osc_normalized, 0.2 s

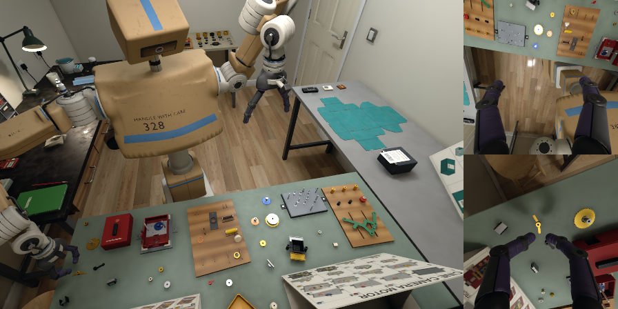R 327 -472 69, -1 1 -100, -84 55 1, 16, tips 0 -17 146, 0 16 147. L 298 280 478, 0 0 -100, 0 -100 0, 126, tips 0 75 146, 0 -74 147. Base. Camera 794 -52 888, -65 27 -71, 39 92 -1

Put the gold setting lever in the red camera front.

[0.007, -0.036, -0.025, -0.003, -0.001, -0.008, 0.74, 0.000, 0.000, 0.000, 0.000, 0.000, 0.000, 0.000, 0.000, 0.000, 0.000, 0.000, 0.000, -1.00, 0.000, 0.000, 0.000, 0.000, 0.000, 0.000, 0.000, 0.000, 0.000]
